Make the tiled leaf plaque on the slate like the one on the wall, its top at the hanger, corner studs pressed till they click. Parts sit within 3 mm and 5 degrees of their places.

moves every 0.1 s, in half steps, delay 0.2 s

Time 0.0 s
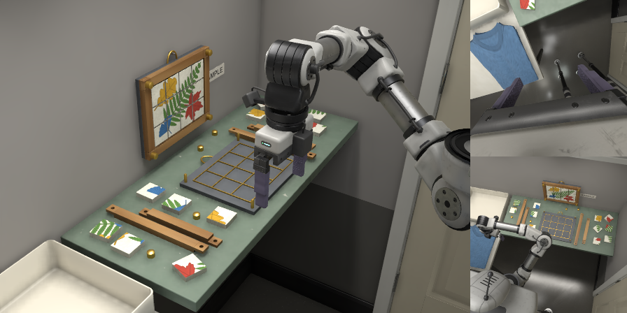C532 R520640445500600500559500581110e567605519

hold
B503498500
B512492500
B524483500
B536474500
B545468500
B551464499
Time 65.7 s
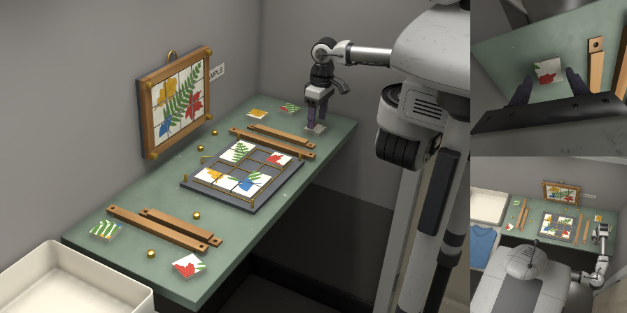C532 R566702621500600500445500417066e643634573

R498522500
R500518500
R502512500
hold
R500502500
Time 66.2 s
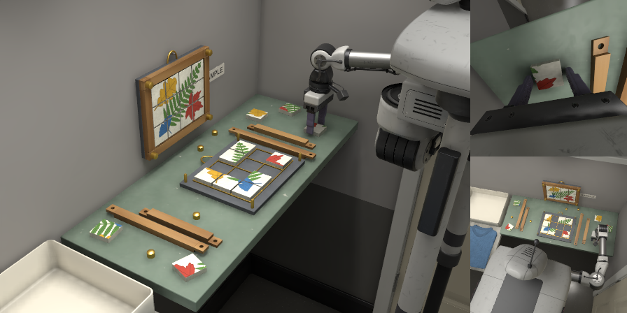C532 R566707621500600500445500417066e643636574

R500500500500500500477
hold
R500500500
hold
hold
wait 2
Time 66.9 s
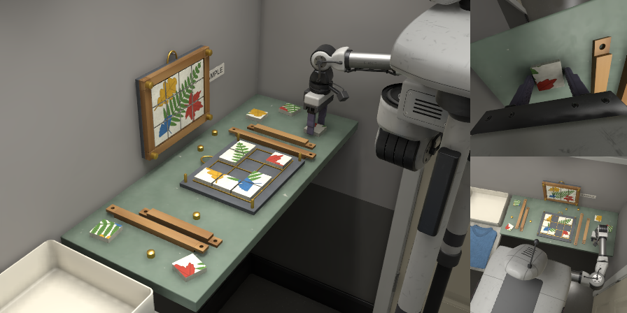C532 R566707621500600500445500417053e643636574

hold
R500486500
R500470498500498500500
R496448494500488500500
R487436487500472500500
R473450475500446500500
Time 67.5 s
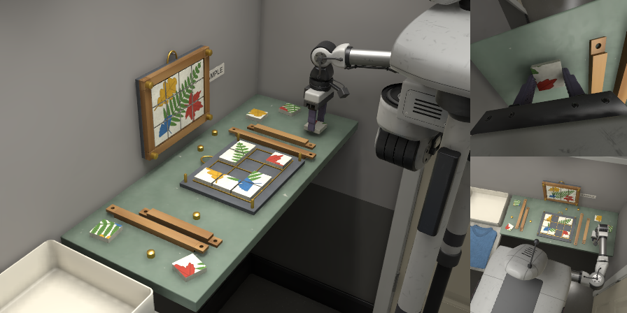C532 R566701620500600500447500415053e643634573

R460476462500422500500
R452494454500408500500
R452498452500402500500
R450500452500398500500
R450500450500398500500
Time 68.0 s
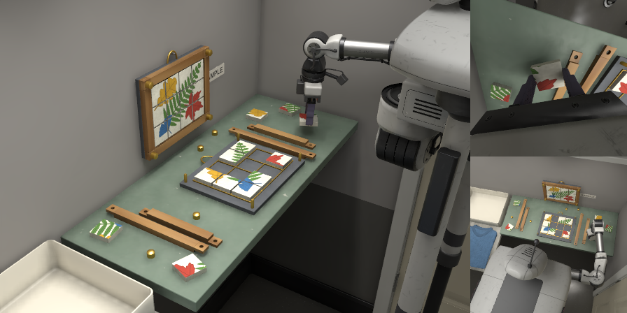C532 R556694611500600500511500401053e639632575

R448500450500398500500
R450500452500398500500
R450500452500398502500
R450500452500398502500
R450500450500398502500
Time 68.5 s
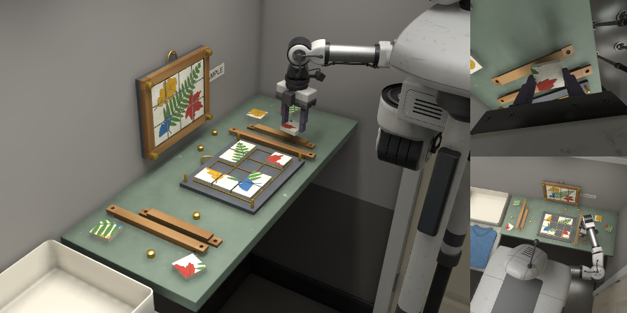C532 R542695597500600500589500454053e632634580

R450500450500398500500
R450500450500398500500
R450500452500400500500
R450500452500400502500
R452500452500402502500
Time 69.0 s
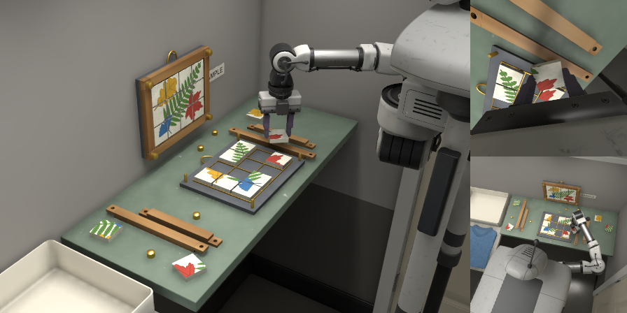C532 R530695586500600500595500533053e621636585

R458506460500414502500
R469512469502434500500
R481514483500460500500
R492514490500482500500
R498510498
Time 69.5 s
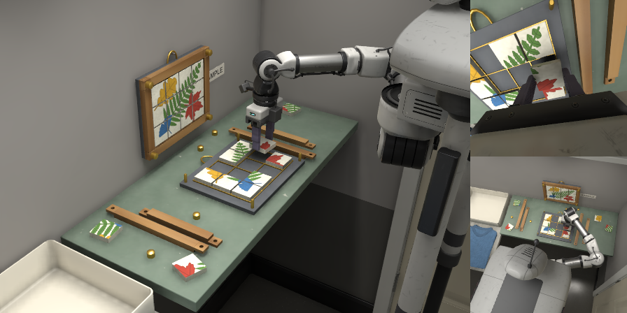C532 R521696577500600500555500584053e611639588

R500508500
hold
R500502500
hold
hold
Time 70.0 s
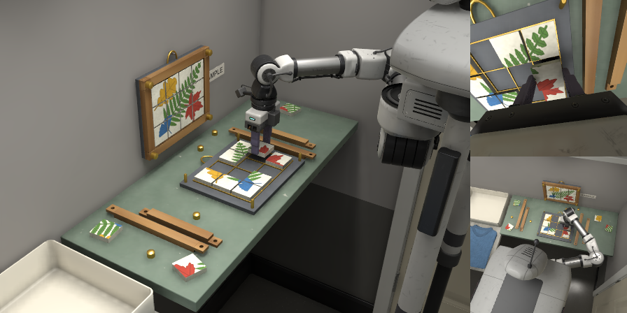C532 R521698576500600500553500585053e611640588

hold
R500508502500498500500
R500516504
R500520502
R500520500
R500516500
R500510500
hold
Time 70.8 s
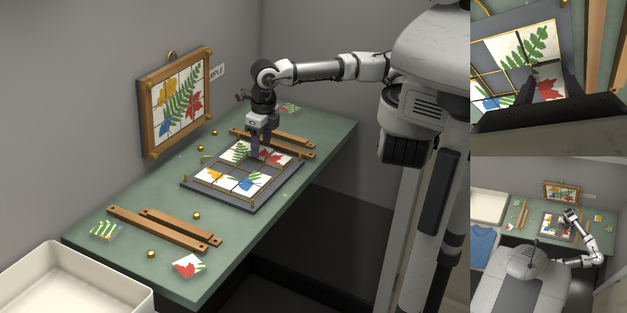C532 R521702577500600500552500585053e611642588

hold
R500502500500500500513
hold
hold
hold
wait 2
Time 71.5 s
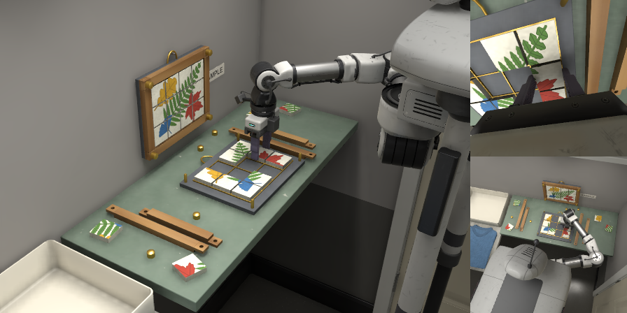C532 R521703577500600500552500585064e611642588

hold
hold
R500490500
R500478500
R498468492500498500500
R491466478500492500500
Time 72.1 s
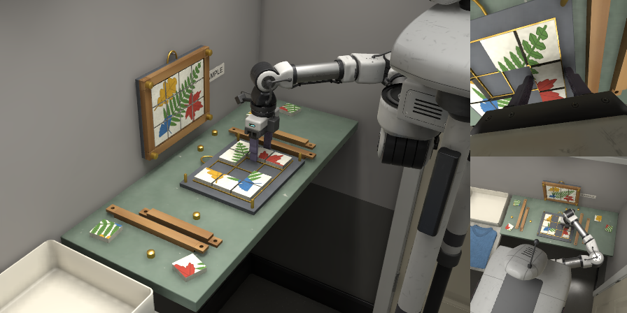C532 R521702577500600500552500585066e611641588

R480476445500482500500e468494505
R466490413500472500500
R457500388500466500500
R450500376500462500500
R450500368500460500500
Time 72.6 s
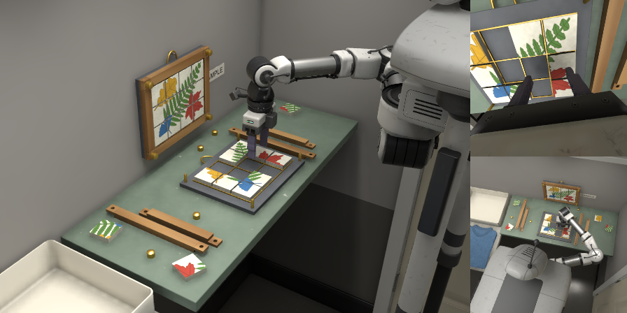C532 R516697564500600500540500592066e601639589

R450500368500458500500
R450500370500458500500
R450500370498458500500
R448500370498458500500
R448500370498460500500
